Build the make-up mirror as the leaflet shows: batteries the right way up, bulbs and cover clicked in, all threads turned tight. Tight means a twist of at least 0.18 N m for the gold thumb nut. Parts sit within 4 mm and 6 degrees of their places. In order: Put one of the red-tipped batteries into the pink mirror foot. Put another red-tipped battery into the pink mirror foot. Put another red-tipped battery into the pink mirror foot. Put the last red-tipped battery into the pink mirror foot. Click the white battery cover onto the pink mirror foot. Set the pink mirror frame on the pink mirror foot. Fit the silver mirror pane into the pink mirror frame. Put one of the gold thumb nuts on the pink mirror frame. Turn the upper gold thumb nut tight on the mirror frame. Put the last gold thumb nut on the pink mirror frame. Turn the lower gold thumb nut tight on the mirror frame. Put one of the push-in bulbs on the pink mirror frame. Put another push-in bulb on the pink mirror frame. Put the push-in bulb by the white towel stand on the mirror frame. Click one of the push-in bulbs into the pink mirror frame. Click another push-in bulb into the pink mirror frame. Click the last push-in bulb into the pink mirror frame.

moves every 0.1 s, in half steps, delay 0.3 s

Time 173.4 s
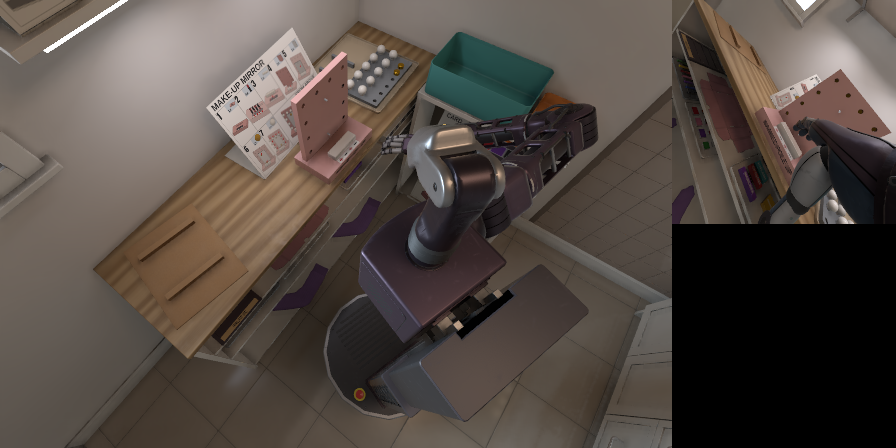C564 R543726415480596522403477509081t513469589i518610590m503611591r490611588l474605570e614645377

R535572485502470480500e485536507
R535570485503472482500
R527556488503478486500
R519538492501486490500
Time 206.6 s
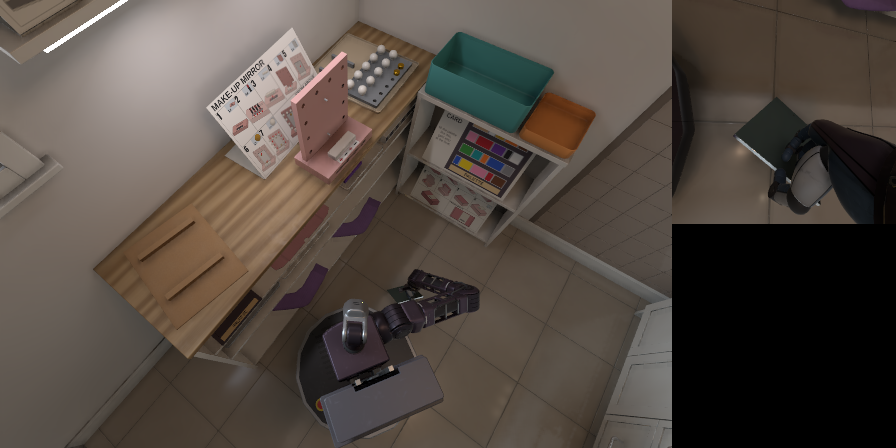C564 R570912348515574434483567572006t515526590i516551592m506538552r491536547l482535543e604818326

hold
hold
hold
hold
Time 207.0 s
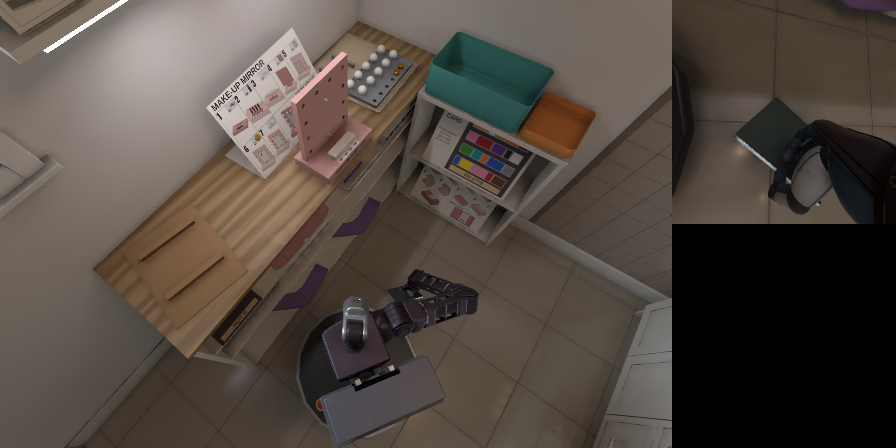C564 R570912348515574435483567572006t515526590i516551592m506538552r491536547l482535543e603817325

hold
Re499492510
R498498500e498482524
Re497476532
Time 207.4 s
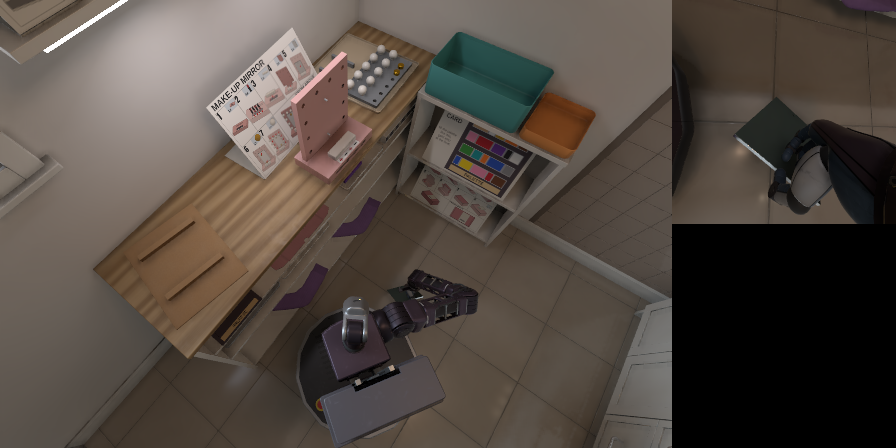C564 R570912348515574435483567572006t515526590i516551592m506538552r491536547l482535543e603817325

Re497478532
Re498478528
Re496484524
Re494486522
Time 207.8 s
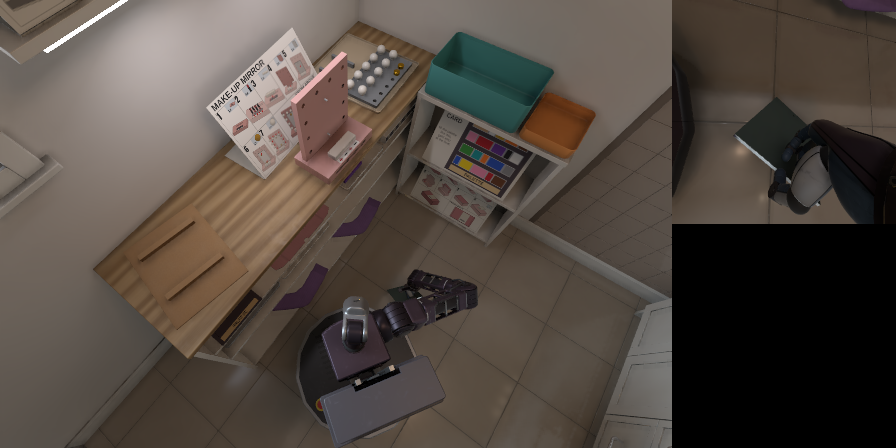C564 R570912348515574435483567572006t515526590i516551592m506538552r491536547l482535543e602813331

Re494486522
R500498502e494486520
Re495488518
Re495488518
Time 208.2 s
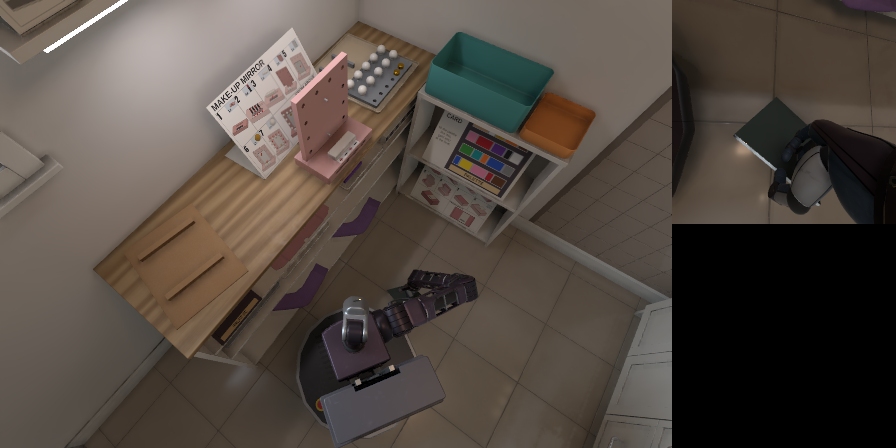C564 R570912348515574435483567572006t515526590i516551592m506538552r491536547l482535543e601810336

Re495490518
Re492490519
hold
R500498500
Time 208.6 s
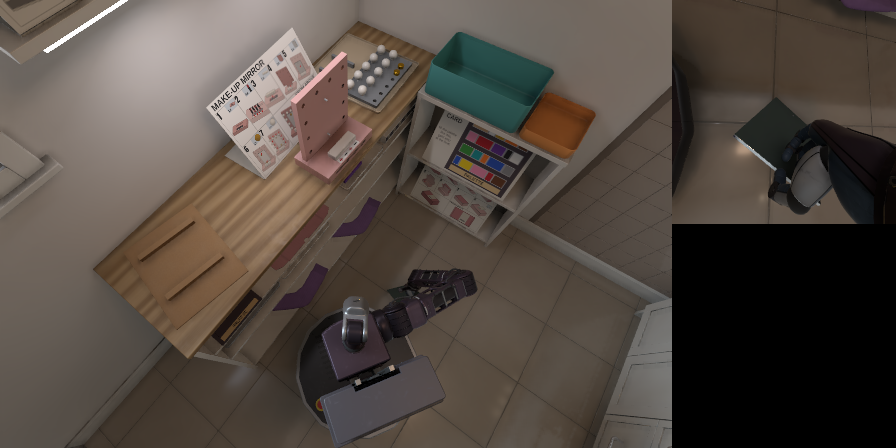C564 R570912348515574435483567572006t515526590i516551592m506538552r491536547l482535543e600808339

hold
hold
R500498502
R497494510496500498500
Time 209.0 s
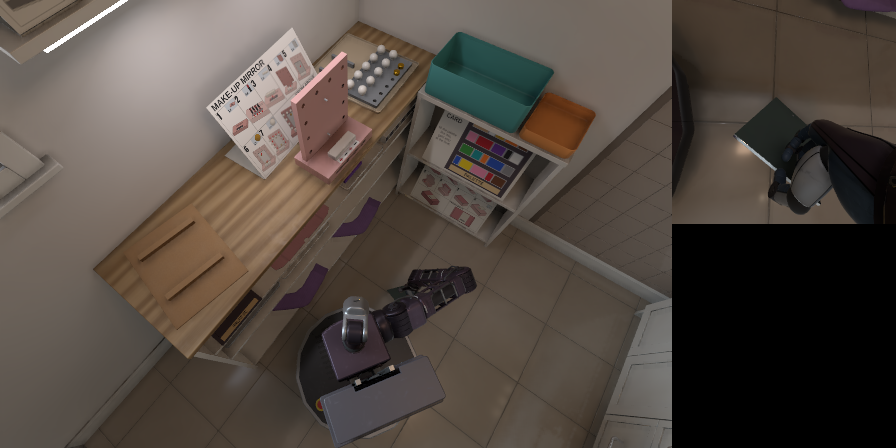C564 R570912348515574435483567572006t515526590i516551592m506538552r491536547l482535543e599807341

R495490518490500497500t501505499
R494488520486500497500
R494488522486500495500t500506498i500496499e484504523
R494490522486500495500
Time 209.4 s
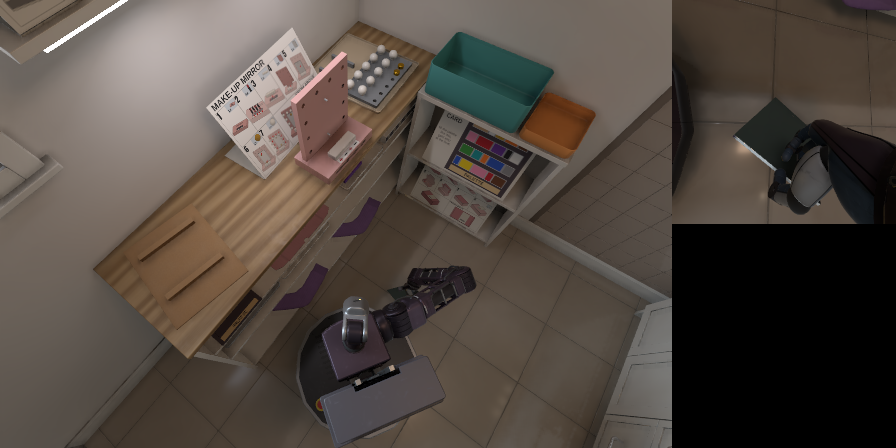C564 R570911350516572432484570570002t515528590i516548590m506538552r491536547l482535543e599807342

R494490524486500497500t499497501i499504503m500499510r500498508l501498507
R494490522486500497500t500500501i500501502m500499509r500498507l501498506
R495494516490500497500t499499502i499503502l500499505
Rr500500502
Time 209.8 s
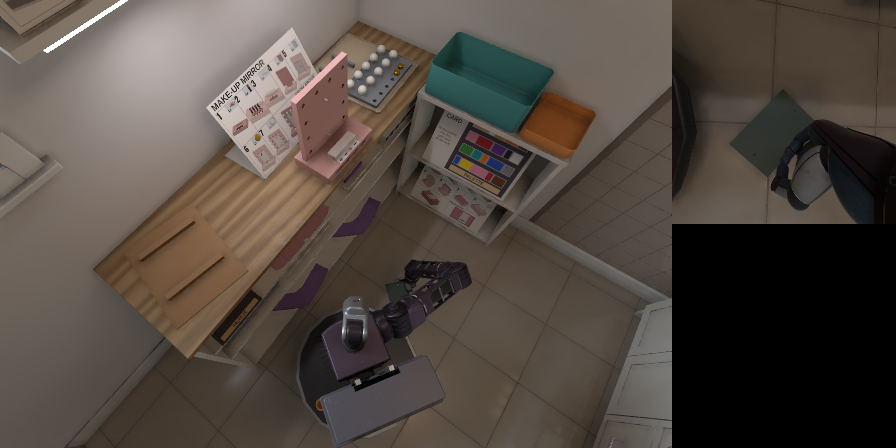C564 R569908354517564425486577562000t515532588i516545589m506537555r491535549l482534545e596808346

Rm500500501l500500501
hold
B495500500
B482499499
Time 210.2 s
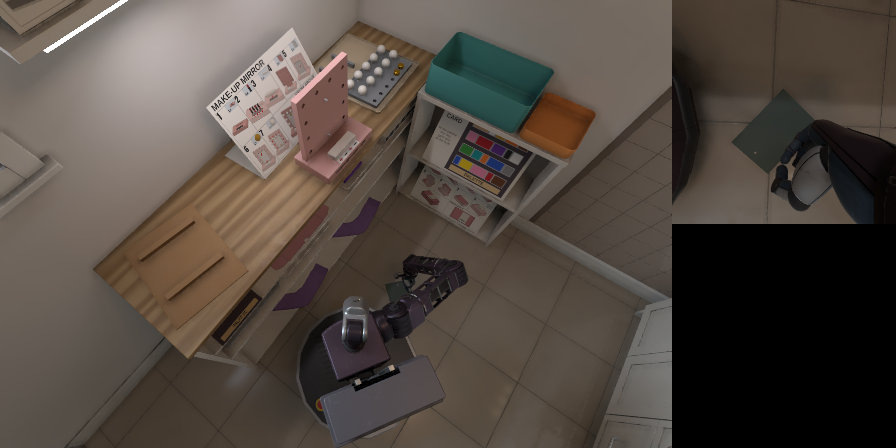C564 R568907356518560422487580559000t514531590i515548591m506537562r491534555l482533550e594809348

B466498497
B454497496
B450497496
B454497496
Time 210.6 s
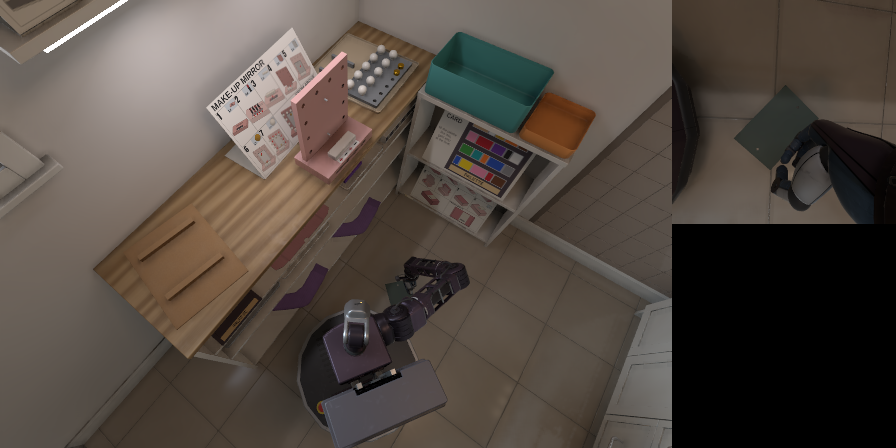C564 R571908349518560422487580559000t514531590i515548591m506537562r491534555l482533550e597809341

B464497497
B479498499
hold
hold
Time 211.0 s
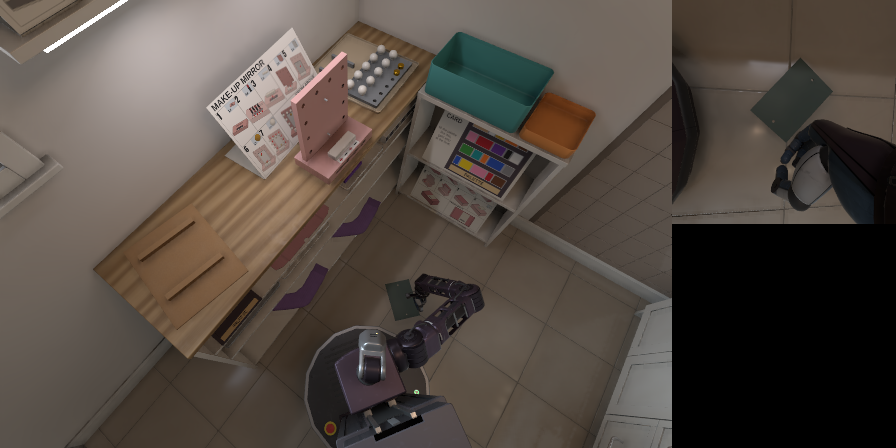C564 R581907330517561422488580559000t514531590i515548591m506537562r491534555l482533550e606809322

hold
hold
hold
R496510502514500503500t500492500i499508500
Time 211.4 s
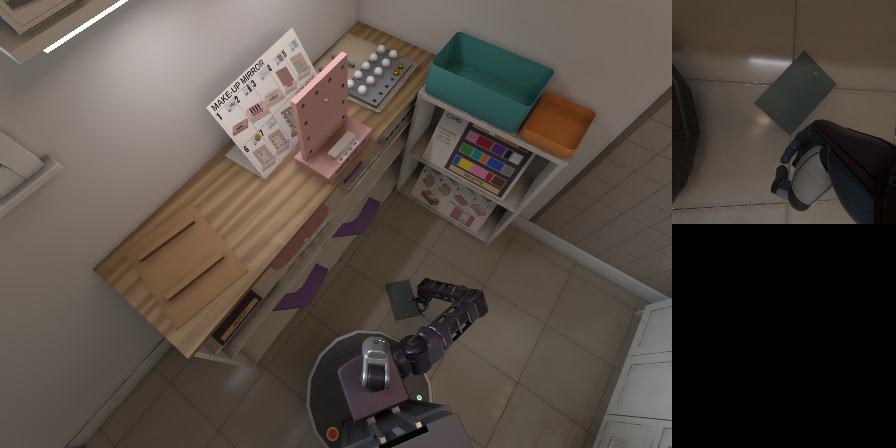C564 R581907329517560422488580559000t514531590i515548591m506537562r491534555l482533550e607809320

R492520503528500504500
R490524501534500507500
R490526503535500509500
R490528503537500509500
